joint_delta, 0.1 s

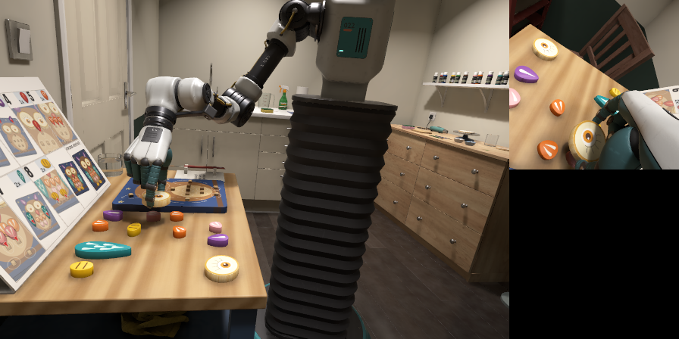R joints 17 26 87 33 -67 -13, 529 -378 63, 1 -1 -100, 98 19 1, 34, tips 15 13 124, 15 80 125, 6 44 64, -10 41 57, -21 40 52. Torso joints 454. Base. Camera 1057 -88 305, -95 -16 -28, -20 98 9

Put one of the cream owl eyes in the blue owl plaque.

R426630540722508358485t501509499i501491499m500501499r500501499l500500500 B500500500
